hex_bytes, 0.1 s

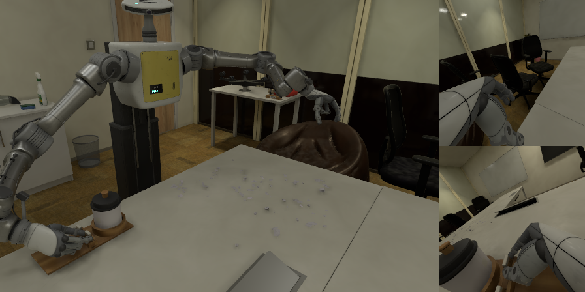R -382 574 694, 53 51 68, 76 6 -65, 12, tips 15 28 134, 17 64 136, 7 49 68, -11 47 61. L 482 351 1211, 20 90 -39, -95 8 -30, 69, tips 12 -8 134, 26 -93 135, 7 -93 135, -11 -44 71. Base. Camera 1365, 1 37 93, 100 -2 0

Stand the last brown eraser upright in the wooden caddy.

800800800800800800FFF80C7FD7F680080080080080080080080080080080080080080080055C800800800800800800800800800800800800800800800
